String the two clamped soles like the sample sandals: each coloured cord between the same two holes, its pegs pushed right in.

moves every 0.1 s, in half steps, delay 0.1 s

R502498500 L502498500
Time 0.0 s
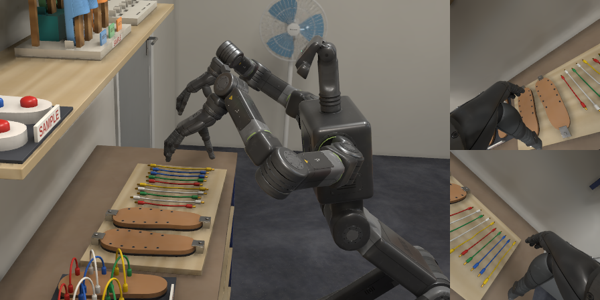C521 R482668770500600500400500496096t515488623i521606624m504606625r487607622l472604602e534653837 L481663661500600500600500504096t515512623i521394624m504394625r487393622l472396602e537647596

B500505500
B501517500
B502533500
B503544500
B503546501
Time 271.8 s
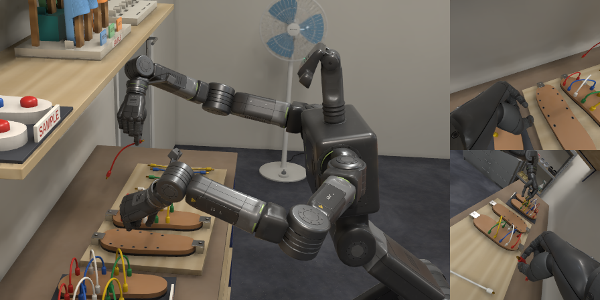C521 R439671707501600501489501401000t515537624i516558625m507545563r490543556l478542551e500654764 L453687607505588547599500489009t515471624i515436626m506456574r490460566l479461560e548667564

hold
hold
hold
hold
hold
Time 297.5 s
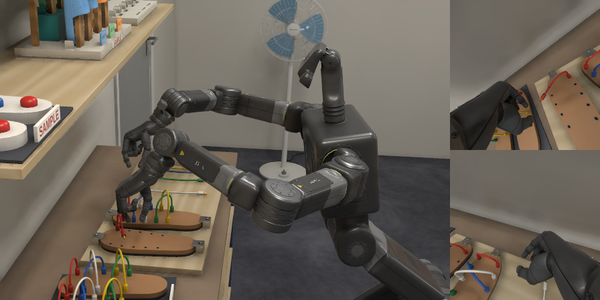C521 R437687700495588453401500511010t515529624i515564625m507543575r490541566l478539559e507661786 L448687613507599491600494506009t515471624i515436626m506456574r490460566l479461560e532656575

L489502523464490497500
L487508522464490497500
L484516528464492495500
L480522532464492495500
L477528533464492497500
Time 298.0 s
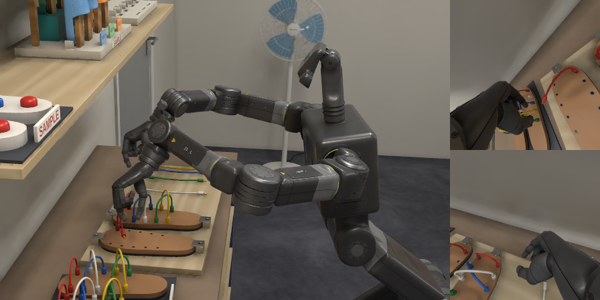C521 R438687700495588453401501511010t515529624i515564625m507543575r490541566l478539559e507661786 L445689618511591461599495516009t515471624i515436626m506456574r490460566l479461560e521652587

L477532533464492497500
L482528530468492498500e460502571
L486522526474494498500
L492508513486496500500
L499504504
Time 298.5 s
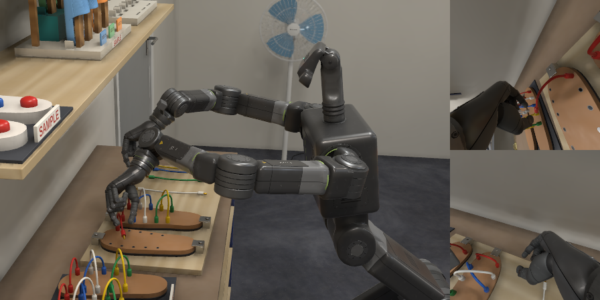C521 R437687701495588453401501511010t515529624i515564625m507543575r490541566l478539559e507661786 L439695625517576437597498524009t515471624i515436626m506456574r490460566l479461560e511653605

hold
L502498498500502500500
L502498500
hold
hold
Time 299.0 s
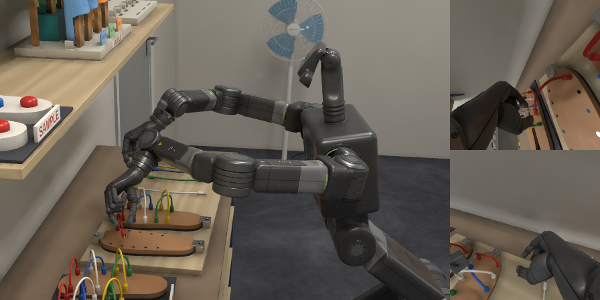C521 R438687700495588453401501511010t515529624i515564625m507543575r490541566l478539559e507661786 L439696626517574435597499524009t515471624i515436626m506456574r490460566l479461560e510653607

R502496498 L502498498
L502500498
hold
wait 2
L503510496498498498500
L503522492495496493500
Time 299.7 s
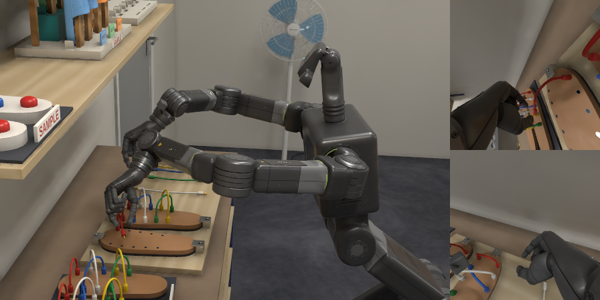C521 R437687700495588453401501511010t515529624i515564625m507543575r490541566l478539559e507661786 L439696626517574435597499524009t515471624i515436626m506456574r490460566l479461560e510653606

L503528492495494491500
L503524492495494493500
L503514496
hold
L502498500500500500500
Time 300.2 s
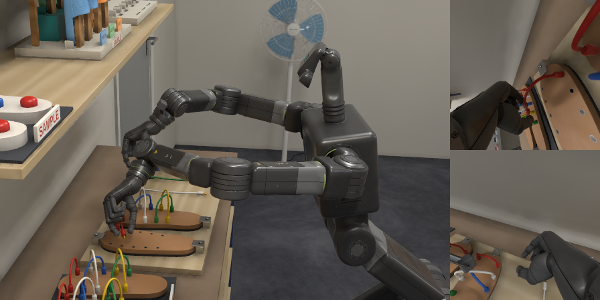C521 R437687700495588453401501511010t515529624i515564625m507543575r490541566l478539559e507661786 L439702624524571433596495528009t515471624i515436626m506456574r490460566l479461560e509656609

hold
Lt500498500i501504500
Lt500495500i501506500
Li501506500
Lt500496500i501506500
Lt500496500i501506500
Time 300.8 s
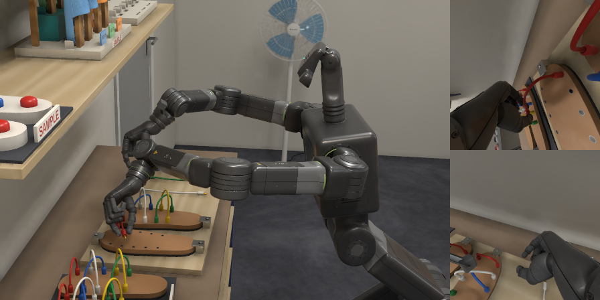C521 R437687700495588453401501511010t515529624i515564625m507543575r490541566l478539559e507661786 L439702624524571433596494528003t515467624i516441626m506456574r490460566l479461560e509657609

Lt500498499i500504498
Lt500492497i501509496m500500498r500500498l500500498
Lt501486495i502514494m500500497r500500497l501500497
Lt502484494i503514494m500500497
Lm500500497r500500497l501499497
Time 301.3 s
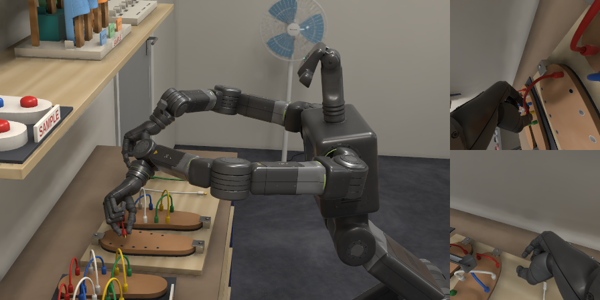C521 R437687700495588453401501511010t515529624i515564625m507543575r490541566l478539559e507661786 L439702624524571433596494528001t515466624i516444625m506456572r490460564l479461558e509656609

Lt502485495m500500497r500500497
Li501515495m500500497l500500498
Lt502491498i500510497m500500497r500500497l500500498
Lt502495499i500507498m500500497l500500498
L502496498502500500500m500500497r500500497l500499498
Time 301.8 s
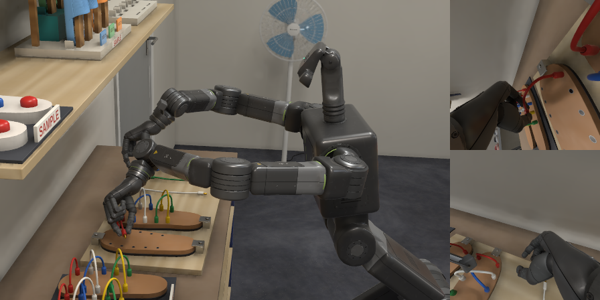C521 R437687700495588453401501511010t515529624i515564625m507543575r490541566l478539559e507661786 L439702624524571433596495528000t515465624i516444626m506456568r491460560l479460554e509656609

L502492498510502501500i501506498m500500497r499499498
L500488500520504505500m500499498l500499499
L498484500529504506500
L496482497533504507500
L496484497535504507500
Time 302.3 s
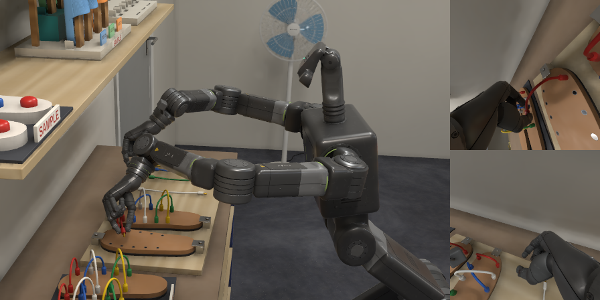C521 R438687700495588453401501511010t515529624i515564625m507543575r490541566l478539559e507661786 L438700624520581445597493525001t516466624i516443626m506455564r490459558l478459552e510656604

R503498496 L496490499537504509500e521500461
R500498482 L496494499537504509500e521504461
R499498466 L496492499535506509500
R497498447 L494496499537506507500
R496496439 L494496499537506507500
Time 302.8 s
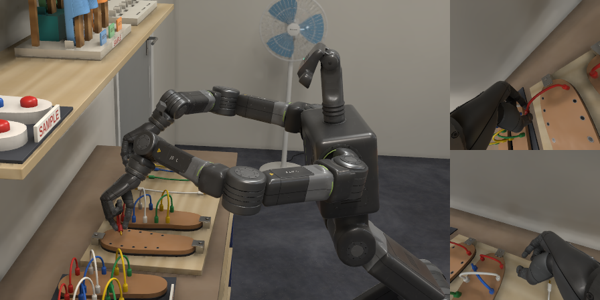C521 R437687695496588453401501511010t515529624i515564625m507543575r490541566l478539559e506661783 L436699625512596473598492518001t516466624i516443626m506455564r490459558l478459552e516657594

R497498435 L496496499537504509500r500499499
R497498435e482492439 L496496499535504509500
R497498435e484490437 L494496499535504509500
R496496437 L494498499537506507500
R497498445 L496498501537506507500
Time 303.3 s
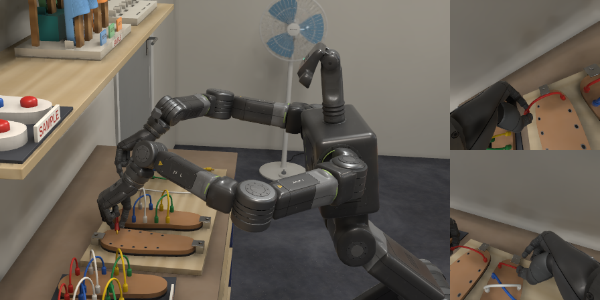C521 R435687678496588453401501511010t515529624i515564625m507543575r490541566l478539559e501660768 L434699626506600506599494512001t516466624i516444626m506455564r490458557l478459552e522662585

R498498457 L494500501537504509500
R499498476 L494502501535504509500
L496504501533504509500
L496514501531504506500
L494526503527504506500t501493498i501508497r500499500
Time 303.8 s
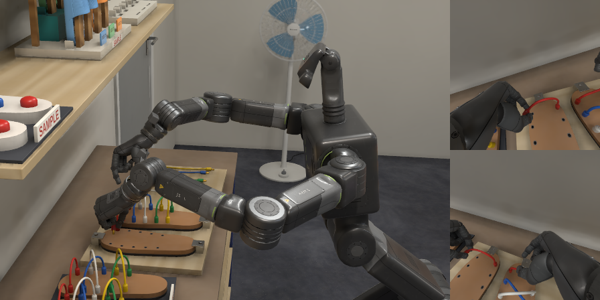C521 R434687670496588453401501511010t515529624i515564625m507543575r490541566l478539559e499659759 L432700627500593537600498506001t516466624i516444626m506455564r490458557l478459552e527670579

L496530503522502505500t501492498m500500499l500499499
L498528502518502504500
L500514502t501491498r500499499
L500504502m500500499
Lt501491497i502508497
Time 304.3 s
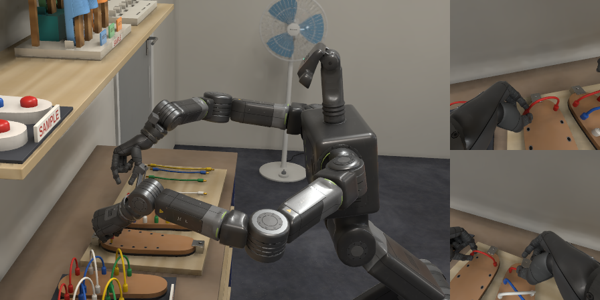C521 R434687670495588453401501511010t515529624i515564625m507543575r490541566l478539559e499659759 L431706628499586551600500503001t516465624i516444625m506455564r490457557l478458551e529677578

Li502509497
Lt501491497
Li501510497
L503496504
hold
